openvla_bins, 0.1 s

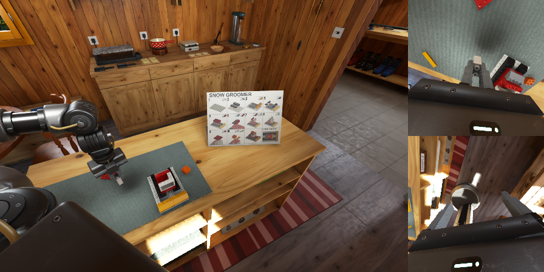R 462 141 307, 0 74 67, 88 31 -35, 110. L -339 163 657, 0 74 67, 74 -45 50, 14. Base. Head 28 42. Camera 691, 0 -74 -67

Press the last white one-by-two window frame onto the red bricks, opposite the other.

128 128 128 128 128 128 255 151 127 129 127 135 133 17 128 128 128 128 128
